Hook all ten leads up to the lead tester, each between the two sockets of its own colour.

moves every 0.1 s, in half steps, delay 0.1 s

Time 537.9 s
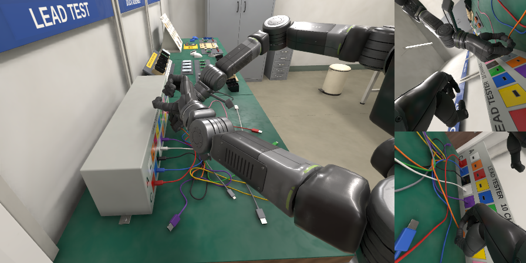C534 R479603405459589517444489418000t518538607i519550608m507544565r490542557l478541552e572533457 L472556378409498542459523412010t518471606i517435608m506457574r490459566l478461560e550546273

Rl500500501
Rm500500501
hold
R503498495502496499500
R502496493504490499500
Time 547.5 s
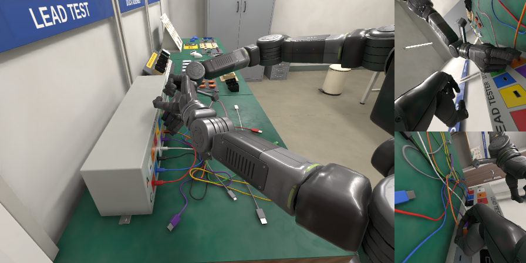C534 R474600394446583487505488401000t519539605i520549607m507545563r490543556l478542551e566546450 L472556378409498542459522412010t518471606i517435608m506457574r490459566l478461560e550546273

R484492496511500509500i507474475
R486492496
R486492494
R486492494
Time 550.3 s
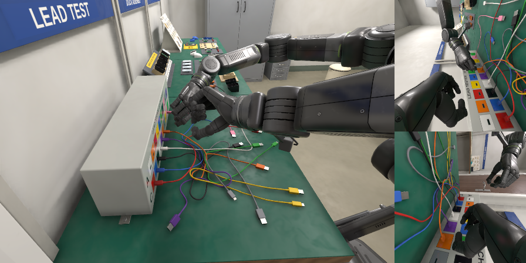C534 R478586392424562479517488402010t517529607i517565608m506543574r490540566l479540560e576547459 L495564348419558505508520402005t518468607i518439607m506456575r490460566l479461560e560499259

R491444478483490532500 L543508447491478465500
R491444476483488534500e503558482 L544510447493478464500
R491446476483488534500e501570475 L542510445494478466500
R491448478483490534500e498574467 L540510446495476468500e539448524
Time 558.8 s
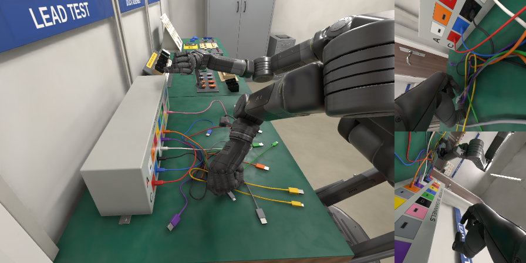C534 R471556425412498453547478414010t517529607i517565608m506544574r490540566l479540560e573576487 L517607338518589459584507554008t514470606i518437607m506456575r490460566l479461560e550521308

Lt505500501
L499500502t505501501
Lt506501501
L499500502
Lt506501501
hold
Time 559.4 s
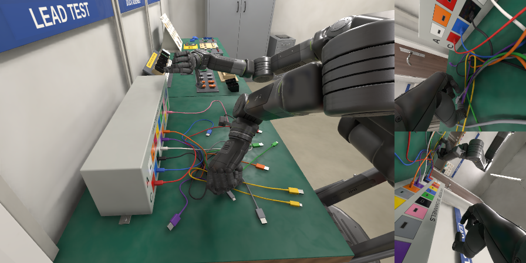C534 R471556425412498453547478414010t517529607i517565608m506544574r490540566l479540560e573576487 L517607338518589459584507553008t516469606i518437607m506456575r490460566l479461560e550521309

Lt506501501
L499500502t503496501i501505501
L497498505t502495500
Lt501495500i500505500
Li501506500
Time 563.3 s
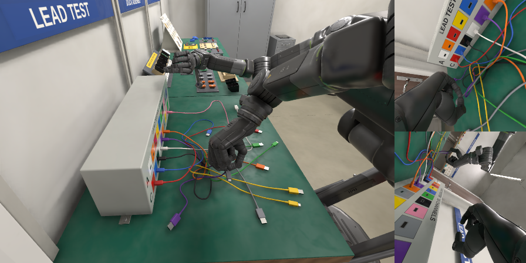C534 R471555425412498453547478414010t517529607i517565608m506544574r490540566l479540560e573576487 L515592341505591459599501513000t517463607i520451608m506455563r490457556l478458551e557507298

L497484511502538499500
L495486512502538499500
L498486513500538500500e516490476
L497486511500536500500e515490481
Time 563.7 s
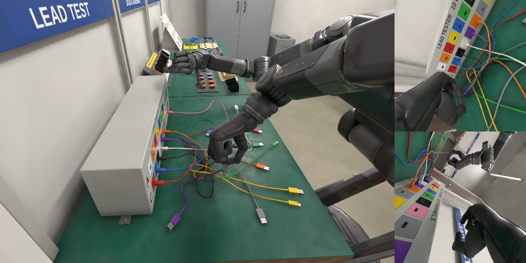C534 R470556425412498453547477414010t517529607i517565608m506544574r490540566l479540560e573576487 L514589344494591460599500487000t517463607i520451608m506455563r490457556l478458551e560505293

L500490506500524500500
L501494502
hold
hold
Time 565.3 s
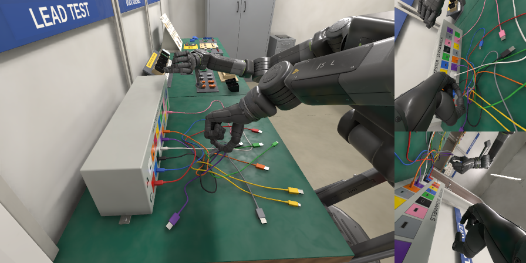C534 R471556425412498453547477414010t517529607i517565608m506544574r490540566l479540560e573576487 L510584353468591474563500422000t517463607i520451608m506455563r490457556l478458551e568506280

L494494516500538500500e502508493
L494494514500540500500e501508496
L494494514500540500500e499506498
L494494516502538499500e497514497
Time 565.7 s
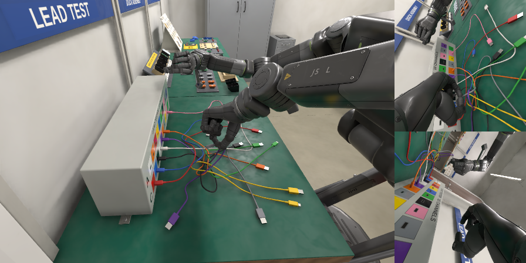C534 R471556425412498453547477414010t517529607i517565608m506544574r490540566l479540560e573576487 L508583357463591484540500408000t517463607i520451608m506455563r490457556l478458551e568507279

L494494516500538500500e494522495
L494496516500540500500
L493494519501540502500
L490498524501538502500
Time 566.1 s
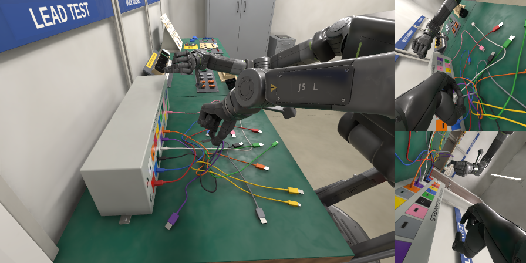C534 R471556425412498453547477414010t517529607i517565608m506544574r490540566l479540560e573576487 L506582360460592494514500401000t517463607i520451608m506455563r490457556l478458551e568510278

L490498528500538500500
L490502535500540500500
L488502537500540500500
L486502538501540502500e467542537
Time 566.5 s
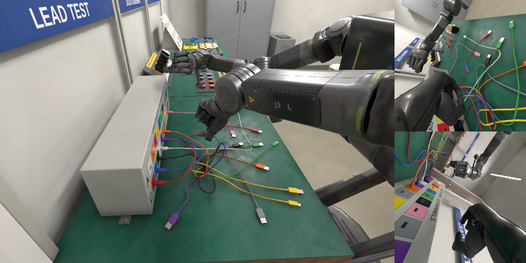C534 R470556425412498453547478414010t517529607i517565608m506544574r490540566l479540560e573576487 L504583367460592505488500401000t517463607i520451608m506455563r490457556l478458551e564520279

L484502538501538502500e467534543
L486502542501540502500
L485506546500538500500
L478512565500532500500
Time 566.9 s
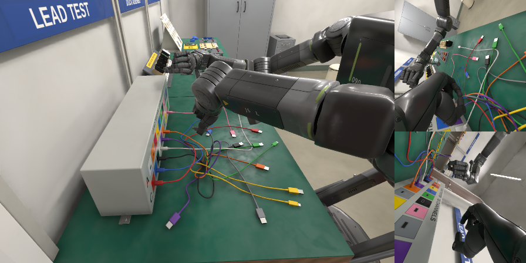C534 R470556425412498453546477414010t517529607i517565608m506544574r490540566l479540560e573576487 L501583375463591516462500407000t517463607i520451608m506455563r490457556l478458551e557527287

L472522586500524500500e459530600
L469528599501514502500e461526612
L469530599501502502500e470522609
L476530585501486502500
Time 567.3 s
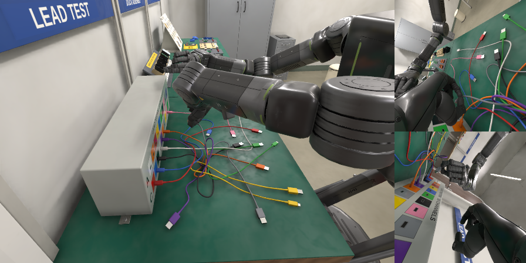C534 R470556425412498453546477414010t517529607i517565608m506544574r490540566l479540560e573576487 L495588393466591521449501414000t517462607i520451608m506455563r490457556l478458551e550533305

L479526569501470502500
L483522553501462502500
L486520544501462502500
L486516531501464502500
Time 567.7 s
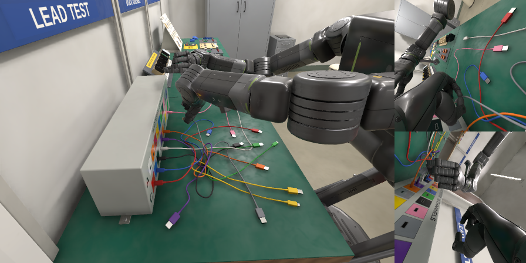C534 R471556425412498453547477414010t517529607i517565608m506544574r490540566l479540560e573576487 L490594406462592514466500406000t517462607i520451608m506455563r490457556l478458551e547535319

L487516521501468504500
L487512506502472506500e498476515
L486512496500474508500
L486510488500476508500
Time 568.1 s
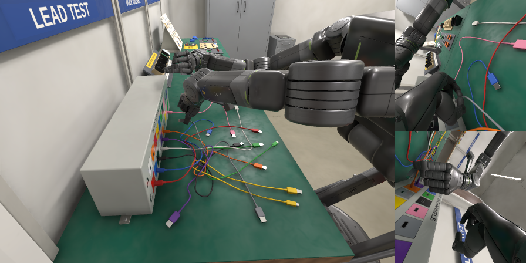C534 R470556425412498453547477414010t517529607i517565608m506544574r490540566l479540560e573576487 L487598410458591506487500401000t517462607i520451608m506455563r490457556l478458551e547532324

L488510487500478508500
L488508487500480506500
L491508490502484506500
L496504493501490504500
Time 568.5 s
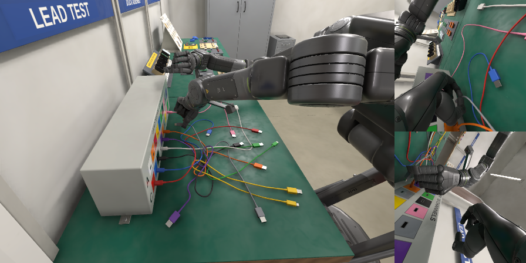C534 R471556425412498453547477414010t517529607i517565608m506544574r490540566l479540560e573576487 L484600407453588499502500400000t517462607i520451608m506455563r490457556l478458551e547526325

L501500496
L501496498
hold
hold
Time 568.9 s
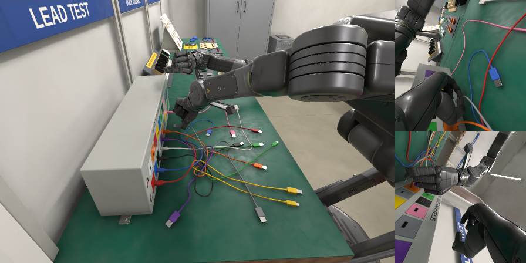C534 R470556425412498453547477414010t517529607i517565608m506544574r490540566l479540560e573576487 L483600407452588498505500400000t517462607i520451608m506455563r490457556l478458551e547524327

hold
hold
hold
L511500501500504500500
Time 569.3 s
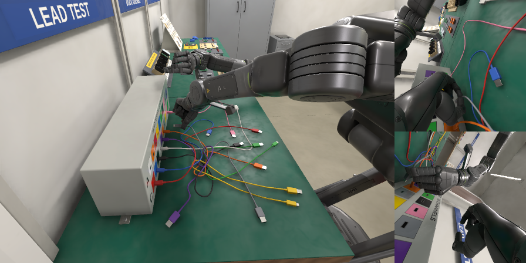C534 R470556425412498453547477414010t517529607i517565608m506544574r490540566l479540560e573576487 L483600407452588498505500400000t517462607i520451608m506455563r490457556l478458551e547524327

L516500504499506498500t502487492i503512491
L511502507499512496500t501489494i502510493
L501504510498516494500t501491495i502509494
L495508510500520494500t501492496i502507495
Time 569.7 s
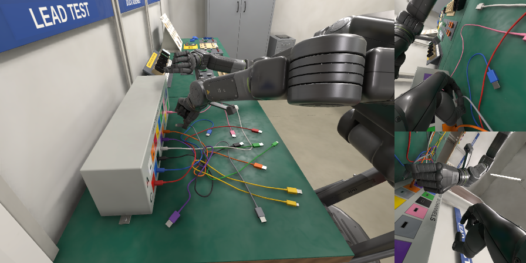C534 R471556425412498453547477414010t517529607i517565608m506544574r490540566l479540560e573576487 L485601408454589500499500400000t517463607i519450608m506455563r490457556l478458551e547526326

L493506512500520494500t501493496
L493506512501520496500i501506496
L496506514501520496500t501494497
L497510509501516496500i501505496
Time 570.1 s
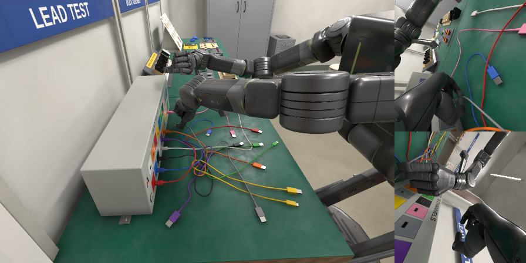C534 R470556425412498453547477414010t517529607i517565608m506544574r490540566l479540560e573576487 L483603411458591506485500401000t517463607i519450608m506455563r490457556l478458551e547538328

L498512507499510498500m500500501r499500501l500500501
L501514504499506498500t501495497e504528520
L503514503500502500500i501505497m500500502l501501501e504526513
L504512505r500500501l501501501e504524513
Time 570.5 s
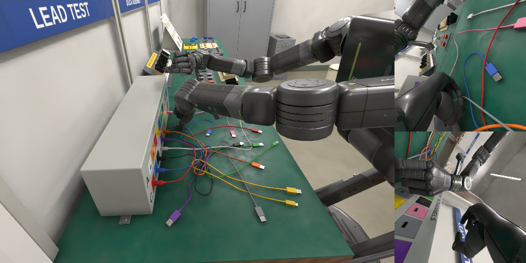C534 R470556425412498453547477414010t517529607i517565608m506544574r490540566l479540560e573576487 L483606413461592509478500402000t517463607i519450608m506455563r490457557l478458552e547544332

L504506507e503516511
L505506509m500500501e502514514
L505504509e502512514
L504504507l500500501
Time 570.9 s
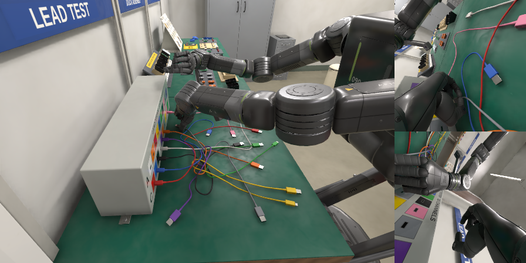C534 R471556425412498453547477414010t517529607i517565608m506544574r490540566l479540560e573576487 L483608414460591509479500402000t517464607i519451608m506455565r490457558l479459552e548547334

Lr500501501
Lm500500501
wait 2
Lt500496498i500502498m500501501
Lt500502500i499493500m500501503r500500502l500500502
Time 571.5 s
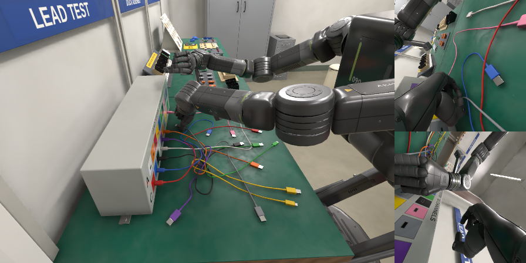C534 R471556425412498453547477414010t517529607i517565608m506544574r490540566l479540560e573576487 L483608415460591509479500402000t517464606i519451607m507456566r490458559l478459553e548548334

Lt500508501i498484500m500500504r500503504l501502505
Lt500511502i498482501m500500503r500501506l500501504
Lt500511502i498484501m500500502
Lt500509502i498489501m500500505r500499503l500500502
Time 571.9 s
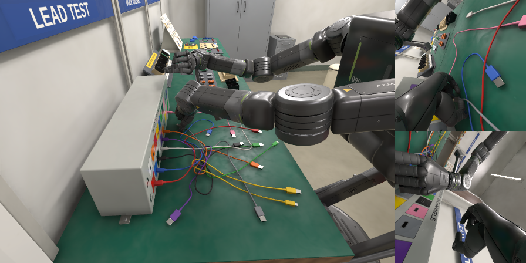C534 R471556426412498453547477414010t517529607i517565608m506544574r490540566l479540560e573576487 L483608416461591509479500402010t517471606i518435607m507456570r490460564l478460558e548548335

Lt501506500i499493501
hold
Lt500497499i500502499
Lt501488497i502511497m500500497r500500498l501500498
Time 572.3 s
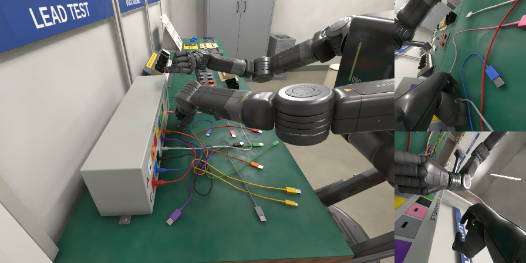C534 R471556425412498453547477414010t517529607i517565608m506544574r490540566l479540560e573576487 L483608416460591509479500402020t517477606i517428607m507456574r490460566l478461559e548548335

Lt501480493i503519493r500500497
Lt503479491i504519491m500500497l501500497
L501496498t500509503i499493504m500500502r500500502l500500502
Lt499516506i497485507r500500502l500500502
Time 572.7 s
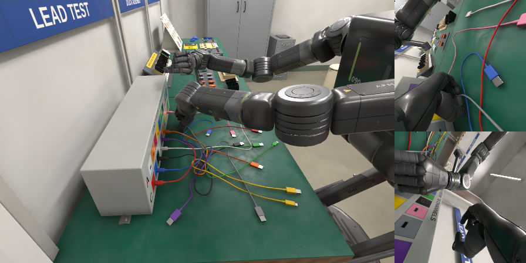C534 R470556425412498453547477414010t517529607i517565608m506544574r490540566l479540560e573576487 L483609415460591509479500402000t518461601i520444602m507456571r490460563l479461557e548548335

Lt499519506i496483507m500500503r500500502
Lt499507502i496489504l500500501
Li498493502
Lt500499500
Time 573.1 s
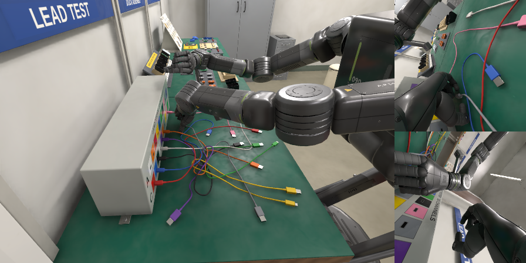C534 R471556425412498453547478414010t517529607i517565608m506544574r490540566l479540560e573576487 L483608415460591509479500402020t517478607i517429608m507456574r490460566l479461559e548548334

Lt500499500
Lt500498500i498498502
Lt500498499i499499502
Li499500501
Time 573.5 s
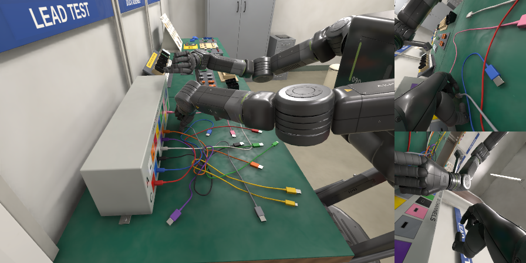C534 R471556425412498453547477414010t517529607i517565608m506544574r490540566l479540560e573576487 L483608415460591509479501402019t517476607i516428608m507456574r490460566l479461560e548548334

Li499500501
Li499501501
Li499501501
Li499502501
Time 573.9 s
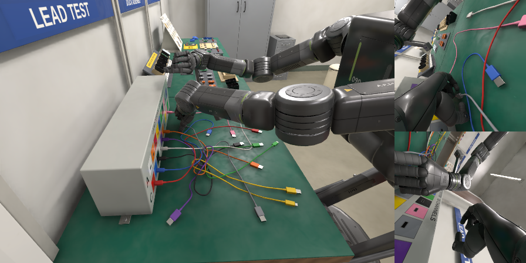C534 R471556425412498453547477414010t517529607i517565608m506544574r490540566l479540560e573576487 L483608416460591509479501402017t517475606i517429608m507456574r490460566l479461560e548548334

hold
hold
Li499502500
hold
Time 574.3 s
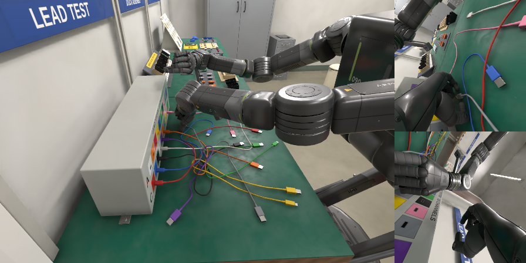C534 R471556425412498453547477414010t517529607i517565608m506544574r490540566l479540560e573576487 L483608416460591509479501402017t517475606i517430609m507456574r490460566l479461560e548548335

Li500503500
hold
Li500503499
hold
